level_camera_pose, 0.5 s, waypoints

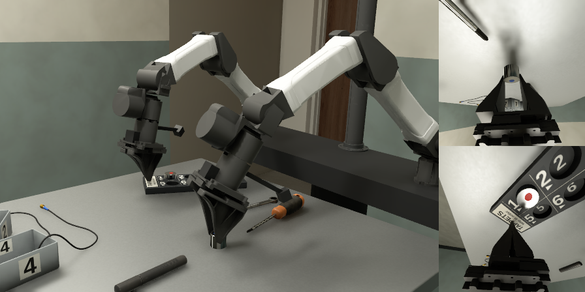R -170 379 1116, -17 97 -19, 79 2 -62, 0. L 4 385 806, -48 85 -22, 42 0 -91, 30. Camera 1210, 1 26 97, 100 -2 0
R458595529483597481579502438000 L501596452452585478542500409030

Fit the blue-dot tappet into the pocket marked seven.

L503593453454586479541500409020
